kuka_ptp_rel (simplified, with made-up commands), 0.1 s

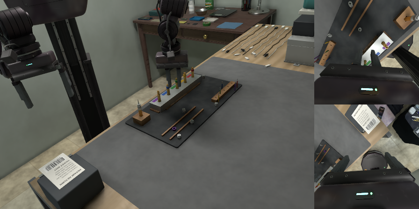R joints 10 -4 -24 113 2 -113 32, 460 -53 221, 16 7 -99, -16 -98 -10, 110. L joints 39 76 -64 111 -71 -18 -87, 359 356 100, 0 0 -100, -44 -90 0, 25. Torso joints 836. Base. Camera 1133 91 539, -82 20 -54, 31 94 -13

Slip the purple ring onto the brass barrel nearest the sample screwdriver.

L: PTP_REL {A1 0.69, A2 -3.07, A3 0.40, A4 -3.10, A5 -1.18, A6 -0.45, A7 3.45}
